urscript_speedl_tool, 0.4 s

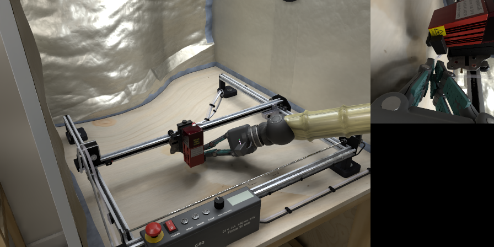R 29 616 879, -90 39 18, -26 -82 51, 5. Camera 649, -3 51 86, 100 5 0

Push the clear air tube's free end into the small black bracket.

speedl(in_tool([0.004, 0.005, 0.002, 0.04, 0.06, 0.02]), a=5)
rq_move(255)
